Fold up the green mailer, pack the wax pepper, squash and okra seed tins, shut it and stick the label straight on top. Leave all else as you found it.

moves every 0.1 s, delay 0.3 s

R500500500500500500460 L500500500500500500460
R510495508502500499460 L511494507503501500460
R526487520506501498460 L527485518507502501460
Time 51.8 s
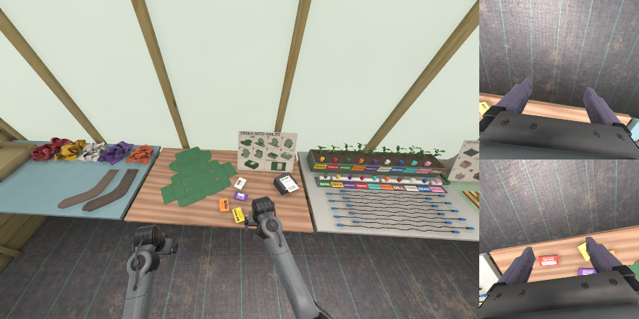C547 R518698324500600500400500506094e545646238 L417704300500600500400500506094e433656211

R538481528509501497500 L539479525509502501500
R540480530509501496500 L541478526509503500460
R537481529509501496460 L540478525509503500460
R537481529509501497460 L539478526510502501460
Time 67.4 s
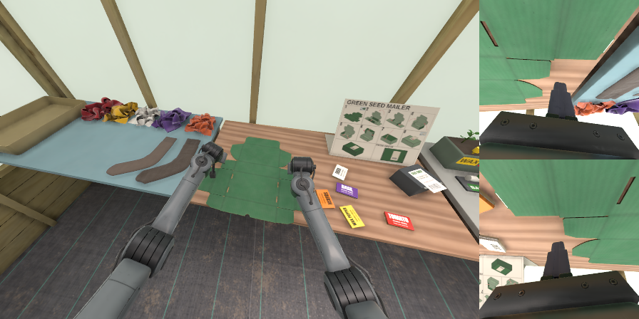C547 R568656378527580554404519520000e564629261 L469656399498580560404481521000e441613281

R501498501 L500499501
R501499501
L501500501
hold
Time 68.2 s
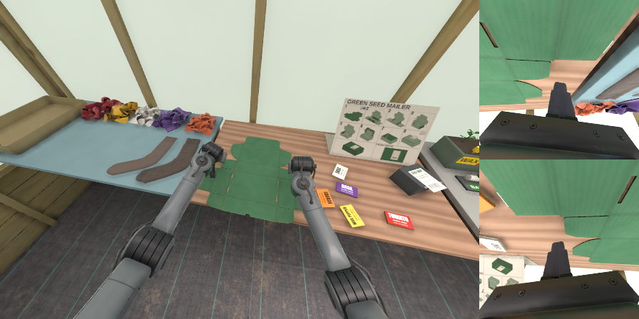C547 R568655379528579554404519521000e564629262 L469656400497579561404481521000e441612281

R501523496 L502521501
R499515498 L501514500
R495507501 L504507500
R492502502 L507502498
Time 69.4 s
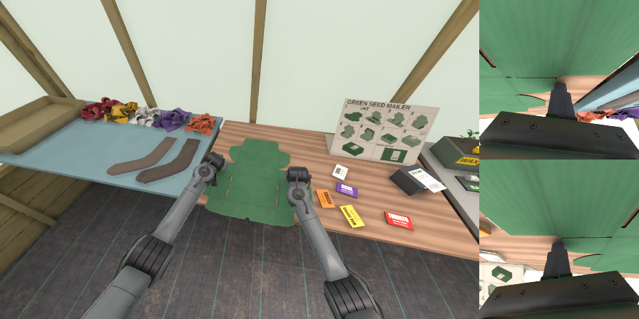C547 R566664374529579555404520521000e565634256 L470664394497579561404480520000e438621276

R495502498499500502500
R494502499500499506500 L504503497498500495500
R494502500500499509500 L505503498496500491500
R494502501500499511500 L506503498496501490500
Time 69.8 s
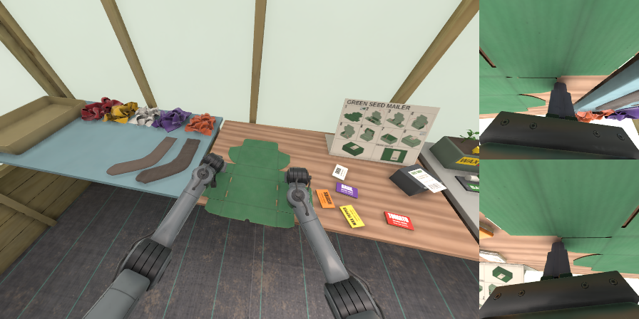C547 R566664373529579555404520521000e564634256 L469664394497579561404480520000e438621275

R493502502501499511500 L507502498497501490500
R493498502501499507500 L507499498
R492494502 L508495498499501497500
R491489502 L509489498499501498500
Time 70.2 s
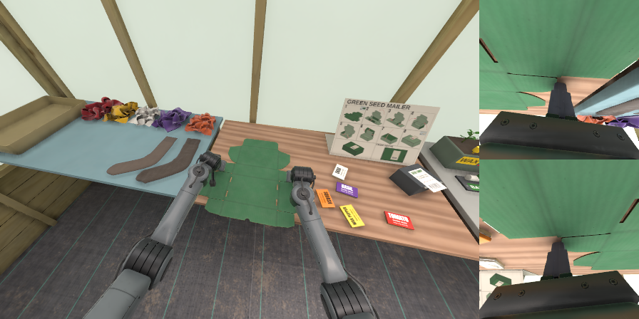C547 R566665374519582555403508522000e560635255 L469665394505581558402492520000e439621276

R490486502 L510485498
R488484502 L513484498
R487482502 L514483497
R481481503500499503500 L519481496499501497500
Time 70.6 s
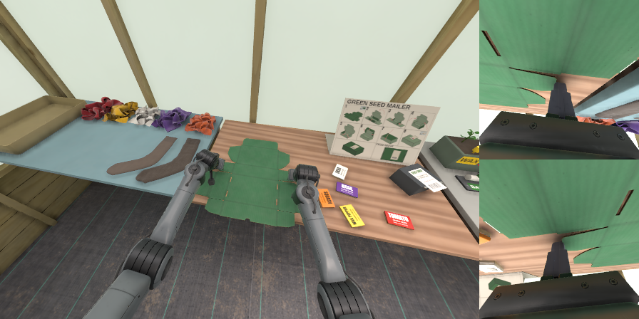C547 R565661374516582555402505522000e560634256 L470661394507582557402495519000e440621276

R475482504501499505500 L525482494499501496500
R466489505501499507500 L534489492498501493500
R460499505501499510500 L540500489497501490500
R461504506502500511500 L537504490498501489500
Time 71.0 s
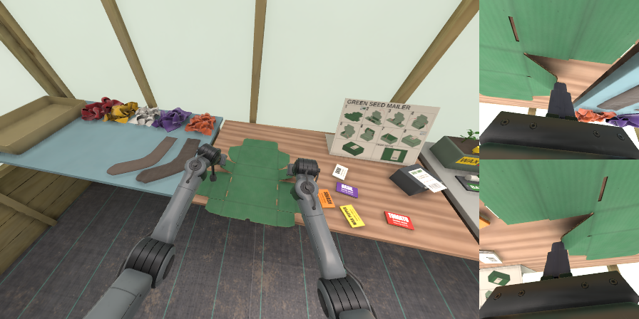C547 R560651376514581556402502521000e559632259 L475651393509581557402497519000e442619276

R463509508502500510500 L536509492498500490500
R470515507502500507500 L530516494498500492500
R477520505501500505500 L524520496499500495500
R485522502 L516522497
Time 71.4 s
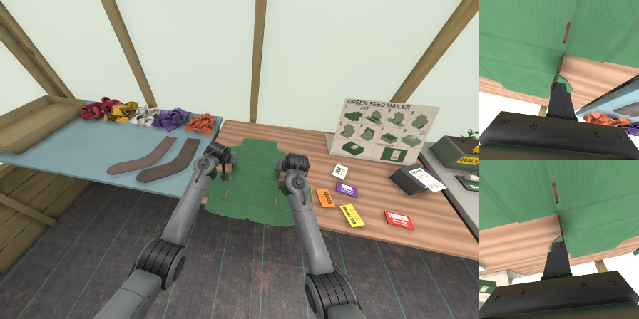C547 R545652378503582558403489521000e548630260 L490652390521581555403511520000e451619275

R491520501 L509520498
R496513500 L503512499
R499502499 L500502498
R500486492500499499500 L497488492500501501500
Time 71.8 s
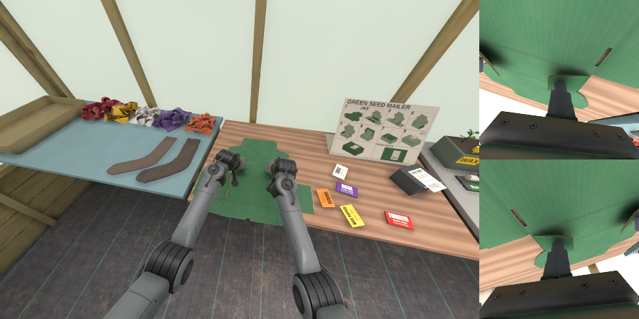C547 R535662380498581559404483521000e543630260 L500662388525581554403517520000e454619274

R502472484500500498500 L493473486500500502500
R505472476500500496500 L487471480501500503500
R508479470501500496500 L481480475503500503500
R511490462502501496500 L474491469504499503500
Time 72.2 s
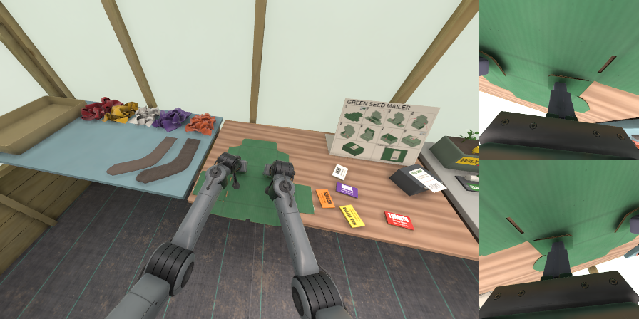C547 R535656377499581559403484521000e545632258 L499656385524581554403516520000e453623271

R514499455503501495500 L469499464504499504500
R516504453503500494500 L467504464504500504500
R517506454502500495500 L466506466505500503500
R518507456502500495500 L465507467505500503500
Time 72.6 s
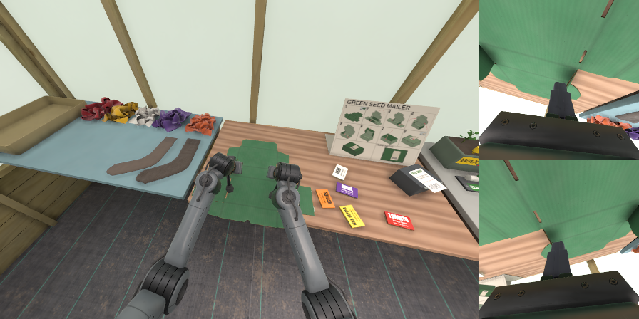C547 R539650364504579561403489521000e556642247 L490651374520579558403511520000e446637260

R519509456502500495500 L465508467504500504500
R520510456502500496500 L465510468503500504500e474517465
R520510456502500496500 L465510468503500503500
R519510456502500495500 L465510468504500503500
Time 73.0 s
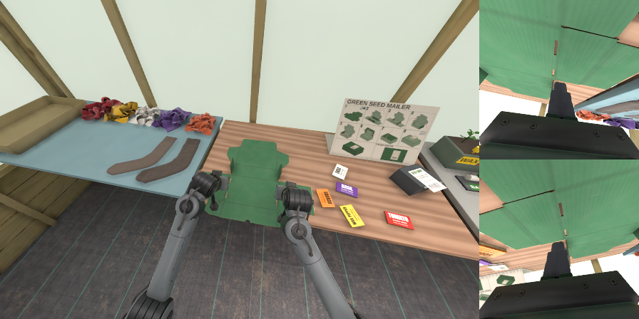C547 R546653343511576564402496520000e574648232 L475653358517575564402504521000e436648244

R518509459502500495500 L469509470504500503500
R512505475 L481505482
R504502493
L499499504
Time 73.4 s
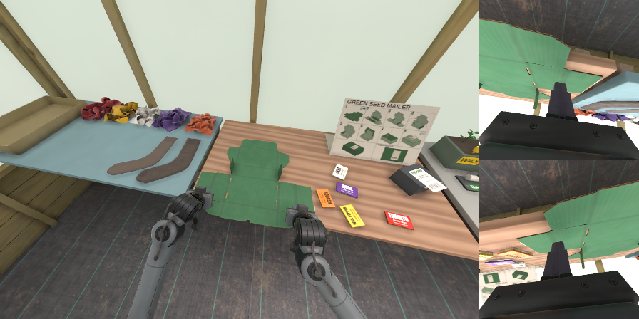C547 R555657324516573567402502520000e595645218 L459658344513572568402498521000e426654227

hold
hold
hold
R500500499 L501501499
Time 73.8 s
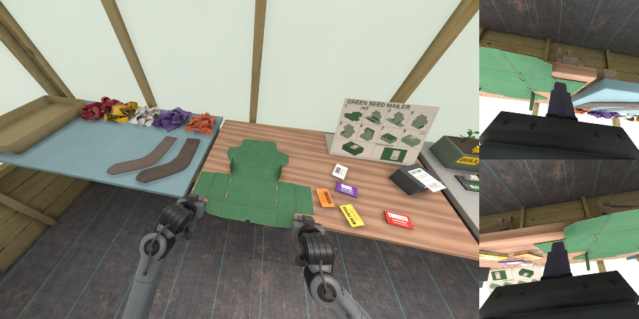C547 R556658320516572567402503520000e597644216 L456658341512572569402497521000e426654225

R500501499 L500501498
R500501498 L500501498
hold
hold
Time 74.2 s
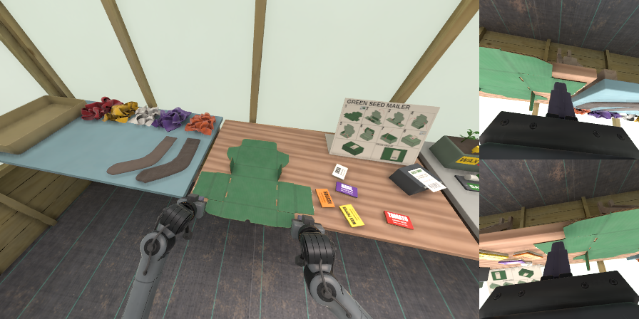C547 R556658319517572567402504520000e597644216 L456659341512572569402497521000e425654224

L500500500
hold
hold
R499500501
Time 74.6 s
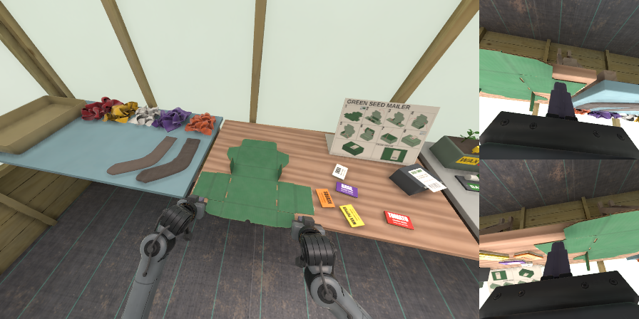C547 R557658319517572567402504520000e598644216 L456659340512572569402497521000e425654224

R498498502501500500500
R497496503e501500499
R497495504501499501500e498502496
R497495504e496503496
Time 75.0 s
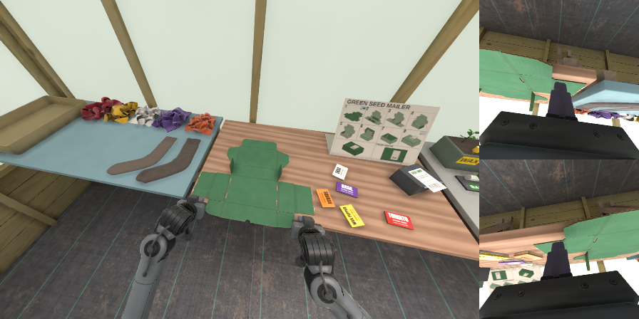C547 R556658319517572568402503520000e598643217 L456659340512572568402497521000e425654224

R497495504e497503496
R498495503501499500500e497503496
R499496501e496502495
R499498500500499500500
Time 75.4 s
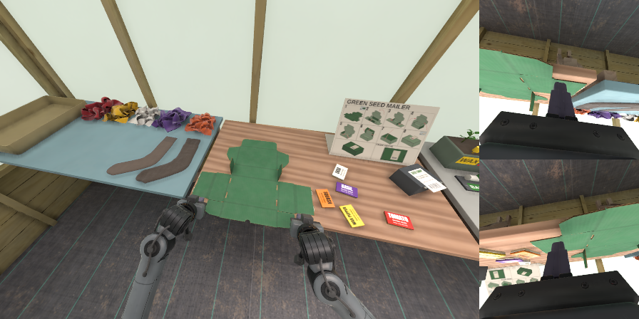C547 R555656321515571568402502519000e597644215 L456659340512572568402497521000e425654224

R501499498
R502500497
R504501497499500500500
R505501496e493504496
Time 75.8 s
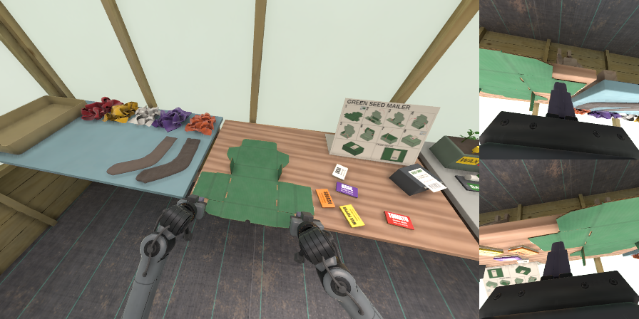C547 R555655321515571569402503518000e597645214 L456659340512572569402497521000e425654224

R504501496e496503498
R503502497500500499500e499501499
R503501498e501499500
R502500499500501499500e501498500
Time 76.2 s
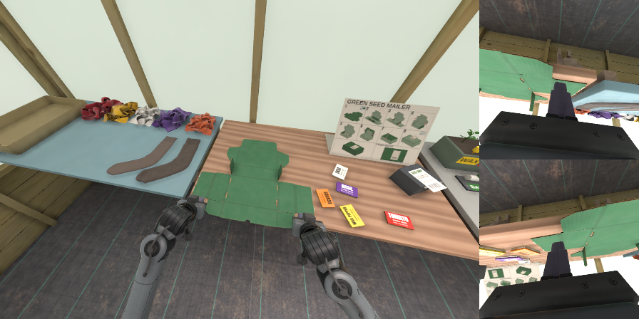C547 R556655320514572568402502518000e594646212 L456659340512572568402497521000e425654224

Re500499500
Re499500500
Re498501500
Re498501500
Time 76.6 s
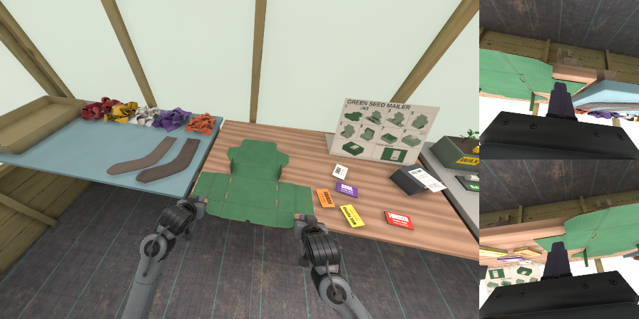C547 R557655319515572568402503518000e595646212 L456659340512572569402497521000e425654224

Re498501500
R500500501e498501500
R499500501e497501501
R499500501e497501501
Re498501500
Re499500500
